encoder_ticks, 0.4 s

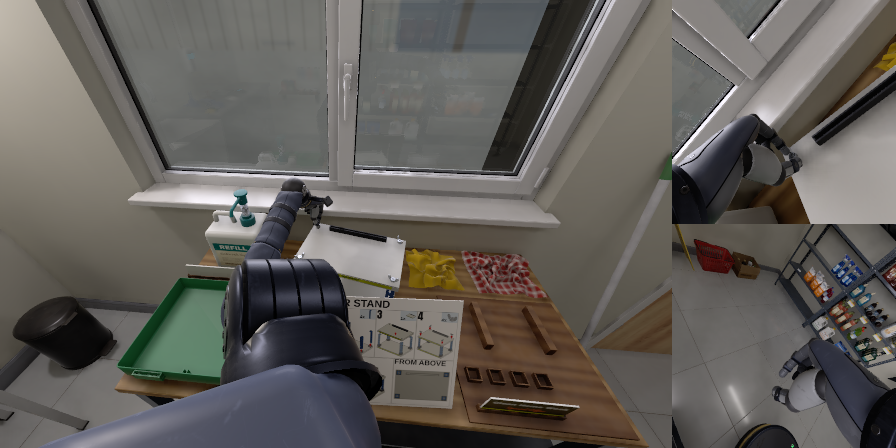R joints 88 10 -100 71 70 -110 142, 586 -104 309, 0 -1 -100, 13 -99 1, 7, tips 15 31 125, 16 62 125, 6 44 75, -9 41 66, -21 39 59. L joints -18 42 65 75 40 -67 -10, 232 797 215, 0 1 -100, -65 -76 0, 3, tips 28 -33 124, 16 -59 125, 6 -43 69, -10 -41 62, -21 -40 56. Torso joints 834. Base. Head 72 39. Camera 74 82 797, 24 74 -63, 95 -31 0
3050,2156,905,2859,2841,798,3669,7,15,31,125,16,62,125,6,44,75,-9,41,66,-21,39,59,1845,2526,2790,2897,2499,1280,1939,3,28,-33,124,16,-59,125,6,-43,69,-10,-41,62,-21,-40,56,834,0,0,2048,2868,2492

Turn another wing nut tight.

3049,2154,904,2854,2841,800,3665,7,15,31,124,16,62,125,6,44,75,-9,41,65,-21,39,59,1845,2528,2790,2893,2507,1283,1930,0,16,-38,123,17,-56,125,6,-44,67,-10,-41,60,-21,-40,55,834,0,0,2048,2866,2492
